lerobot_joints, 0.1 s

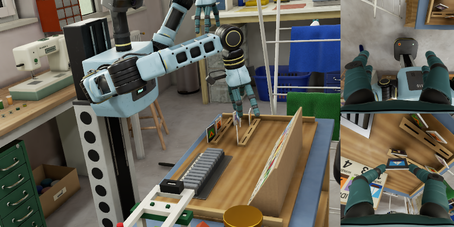R joints 112 38 -97 76 -76 93 100, 565 -202 123, 11 8 -99, -48 88 1, 42, tips 19 -29 131, 19 29 132, -19 92 115, -19 -92 115. L joints 160 37 -114 94 -35 109 -36, 341 162 310, 0 0 -100, 0 -100 0, 112, tips 19 66 131, 19 -66 131, -19 -66 131, -19 66 131. Torso joints 524. Base. Camera 891 -1329 560, -43 84 -35, 90 41 -12
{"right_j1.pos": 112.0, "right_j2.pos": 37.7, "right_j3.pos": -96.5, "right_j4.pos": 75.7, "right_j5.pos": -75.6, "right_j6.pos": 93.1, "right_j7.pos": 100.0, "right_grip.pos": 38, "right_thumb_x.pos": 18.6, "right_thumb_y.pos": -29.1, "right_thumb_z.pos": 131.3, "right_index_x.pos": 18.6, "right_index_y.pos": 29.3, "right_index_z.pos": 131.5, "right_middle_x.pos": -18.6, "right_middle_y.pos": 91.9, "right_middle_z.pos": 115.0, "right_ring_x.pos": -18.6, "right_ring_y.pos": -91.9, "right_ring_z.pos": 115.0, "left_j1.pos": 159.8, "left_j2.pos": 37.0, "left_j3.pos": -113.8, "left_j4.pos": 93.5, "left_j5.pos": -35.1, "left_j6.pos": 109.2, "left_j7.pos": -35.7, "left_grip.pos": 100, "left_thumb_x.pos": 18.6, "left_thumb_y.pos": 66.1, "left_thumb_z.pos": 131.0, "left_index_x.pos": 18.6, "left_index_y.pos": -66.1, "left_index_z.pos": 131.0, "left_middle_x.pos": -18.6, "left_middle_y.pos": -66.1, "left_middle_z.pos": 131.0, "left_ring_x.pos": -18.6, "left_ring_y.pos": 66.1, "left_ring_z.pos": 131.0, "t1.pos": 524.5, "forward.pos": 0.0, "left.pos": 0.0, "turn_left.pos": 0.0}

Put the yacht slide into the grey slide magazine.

{"right_j1.pos": 111.0, "right_j2.pos": 44.6, "right_j3.pos": -94.4, "right_j4.pos": 78.8, "right_j5.pos": -74.3, "right_j6.pos": 96.0, "right_j7.pos": 75.8, "right_grip.pos": 24, "right_thumb_x.pos": 18.6, "right_thumb_y.pos": -23.1, "right_thumb_z.pos": 130.4, "right_index_x.pos": 18.6, "right_index_y.pos": 18.8, "right_index_z.pos": 129.5, "right_middle_x.pos": -18.6, "right_middle_y.pos": 91.2, "right_middle_z.pos": 115.7, "right_ring_x.pos": -18.6, "right_ring_y.pos": -91.2, "right_ring_z.pos": 115.7, "left_j1.pos": 159.8, "left_j2.pos": 36.9, "left_j3.pos": -113.8, "left_j4.pos": 93.5, "left_j5.pos": -35.2, "left_j6.pos": 109.2, "left_j7.pos": -35.7, "left_grip.pos": 100, "left_thumb_x.pos": 18.6, "left_thumb_y.pos": 66.1, "left_thumb_z.pos": 131.0, "left_index_x.pos": 18.6, "left_index_y.pos": -66.1, "left_index_z.pos": 131.0, "left_middle_x.pos": -18.6, "left_middle_y.pos": -66.1, "left_middle_z.pos": 131.0, "left_ring_x.pos": -18.6, "left_ring_y.pos": 66.1, "left_ring_z.pos": 131.0, "t1.pos": 524.5, "forward.pos": -0.2, "left.pos": 0.2, "turn_left.pos": 0.0}
